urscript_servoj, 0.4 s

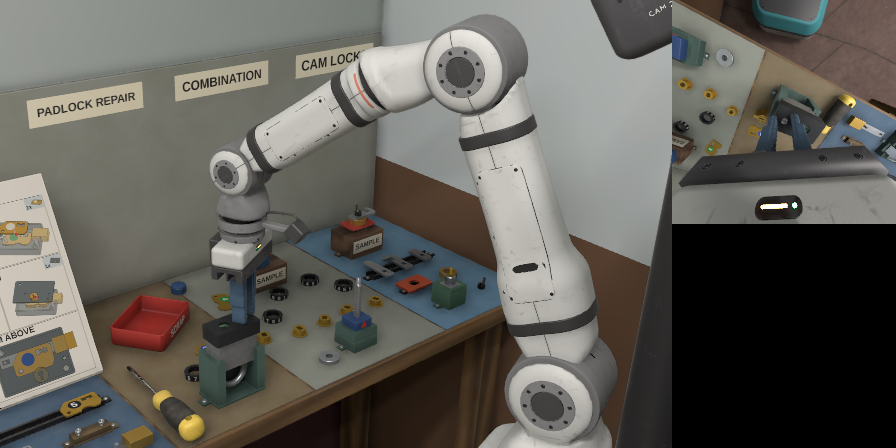R joints -5 16 110 0 54 169, 525 44 132, 0 0 -100, -28 96 0, 19. Torso joints 424. Base. Camera -222 938 792, 50 -76 -41, -83 -56 3
servoj([-0.0950, 0.2848, 1.9242, -0.0003, 0.9366, 2.9565])
rq_move(211)
set_torso([0.424])
set_base([0.000, 0.000, 0.0000])

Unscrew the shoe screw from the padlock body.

servoj([-0.0949, 0.2905, 1.9224, 0.0011, 0.9380, 2.9620])
rq_move(255)
set_base([0.000, 0.000, -0.0001])
